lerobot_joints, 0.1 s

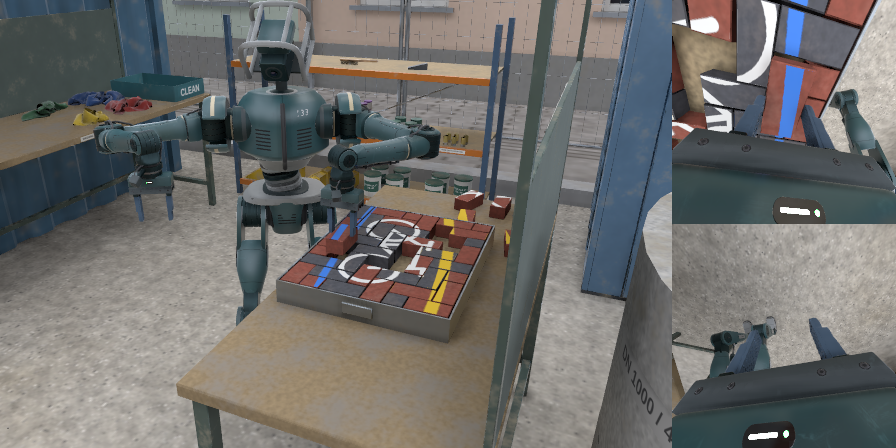R joints 84 73 -74 110 -88 101 37, 408 -360 170, -1 0 -100, 0 -100 0, 68. L joints 88 39 -87 102 -91 92 34, 457 150 126, 0 0 -100, -49 -87 0, 52. Torso joints 354. Base. Camera 1922 -5 811, -91 9 -41, 10 100 0
{"right_j1.pos": 84.4, "right_j2.pos": 72.9, "right_j3.pos": -74.2, "right_j4.pos": 109.5, "right_j5.pos": -88.0, "right_j6.pos": 100.7, "right_j7.pos": 36.8, "right_grip.pos": 62, "left_j1.pos": 88.3, "left_j2.pos": 39.2, "left_j3.pos": -86.8, "left_j4.pos": 102.5, "left_j5.pos": -91.0, "left_j6.pos": 92.1, "left_j7.pos": 33.8, "left_grip.pos": 47, "t1.pos": 353.9, "forward.pos": 0.0, "left.pos": 0.0, "turn_left.pos": 0.0}

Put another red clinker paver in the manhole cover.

{"right_j1.pos": 84.4, "right_j2.pos": 73.0, "right_j3.pos": -74.2, "right_j4.pos": 109.6, "right_j5.pos": -88.0, "right_j6.pos": 100.7, "right_j7.pos": 36.8, "right_grip.pos": 62, "left_j1.pos": 87.8, "left_j2.pos": 39.3, "left_j3.pos": -87.0, "left_j4.pos": 102.3, "left_j5.pos": -91.5, "left_j6.pos": 91.7, "left_j7.pos": 33.7, "left_grip.pos": 37, "t1.pos": 354.0, "forward.pos": 0.2, "left.pos": -0.1, "turn_left.pos": 0.0}
